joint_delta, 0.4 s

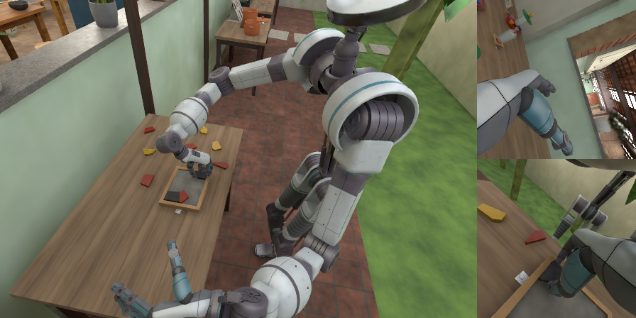R joints 68 32 -85 91 99 -101 -121, 481 -103 45, -8 0 -100, -100 -2 8, 31, tips 21 21 153, 22 88 155, 9 56 79. L joints 12 15 40 111 76 -62 57, 607 476 347, 59 -80 13, -80 -54 26, 119, tips 21 13 152, 30 -130 154, 6 -130 154. Torso joints 561. Base. Camera 474 748 949, -14 -72 -68, -99 11 9

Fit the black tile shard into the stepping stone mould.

R509504505517507489519504t500497500i499505500m500499502 L500500500501500500500500 B500500500
